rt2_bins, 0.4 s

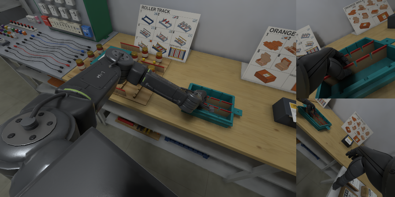R 356 -423 243, 0 0 -100, 97 25 0, 81, tips 13 -10 103, 18 89 104, 3 90 105, -11 90 102, -24 88 86. L 586 51 47, 27 -29 -92, -96 -19 -22, 10, tips 13 -29 104, 20 -52 105, 5 -51 105, -8 -35 47, -18 -35 43. Base. Head 36 52. Camera 113 43 585, 49 36 -79, 59 -81 0

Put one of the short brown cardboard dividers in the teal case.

0 128 128 128 128 128 128 0 128 128 128 128 128 128 128 128 128 128 128 128 128 128 128 125 134 176 128 128 128 145 128 132 129 128 124 129 128 124 129 128 129 131 128 128 131 128 128 128 128 128
